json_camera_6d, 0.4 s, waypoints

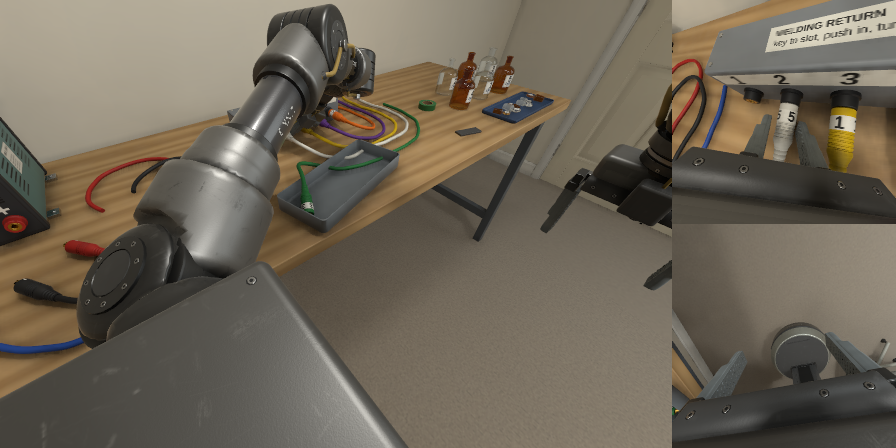R 344 32 362, 0 72 70, 62 55 -57, 110. L -149 -266 799, -67 40 63, 68 -3 73, 35. Camera 1227, 0 -72 -70
{"right": {"position": [0.344, 0.032, 0.362], "rotation": [0.787, -0.429, 0.443, 0.617, 0.548, -0.565], "gripper": 0.110}, "left": {"position": [-0.149, -0.266, 0.799], "rotation": [-0.308, -0.917, 0.254, 0.679, -0.025, 0.733], "gripper": 0.035}}

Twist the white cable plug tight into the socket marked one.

{"right": {"position": [0.344, 0.032, 0.362], "rotation": [0.787, -0.429, 0.443, 0.617, 0.548, -0.565], "gripper": 0.110}, "left": {"position": [-0.149, -0.266, 0.800], "rotation": [-0.308, -0.917, 0.255, 0.679, -0.024, 0.733], "gripper": 0.000}}
